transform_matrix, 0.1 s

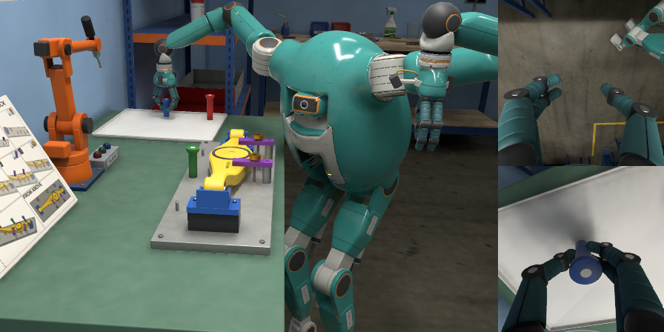R 179 -714 849, -1 0 -100, -51 86 0, 13, tips 0 -15 144, 12 15 146, -12 16 146. L 296 463 1034, 0 -1 -100, -76 -65 1, 59, tips 0 39 145, 12 -38 147, -12 -38 147. Base. Camera 1238 979 1330, -63 -70 -34, -75 66 3
right matrix: -0.861 -0.509 -0.009 0.179 -0.509 0.861 -0.001 -0.714 0.009 0.004 -1.000 0.849; gripper: 0.013; thumb: 0.000 -0.015 0.144; index: 0.012 0.015 0.146; middle: -0.012 0.016 0.146
left matrix: 0.654 -0.756 -0.002 0.296 -0.756 -0.654 -0.012 0.463 0.008 0.010 -1.000 1.034; gripper: 0.059; thumb: 0.000 0.039 0.145; index: 0.012 -0.038 0.147; middle: -0.012 -0.038 0.147
base: 0.000 0.000 0.000

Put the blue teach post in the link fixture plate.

right matrix: -0.823 -0.568 -0.009 0.206 -0.568 0.823 -0.002 -0.675 0.009 0.004 -1.000 0.860; gripper: 0.000; thumb: 0.000 0.008 0.132; index: 0.012 -0.003 0.138; middle: -0.012 -0.003 0.138
left matrix: 0.654 -0.756 -0.002 0.296 -0.756 -0.654 -0.013 0.464 0.008 0.010 -1.000 1.034; gripper: 0.061; thumb: 0.000 0.040 0.145; index: 0.012 -0.039 0.147
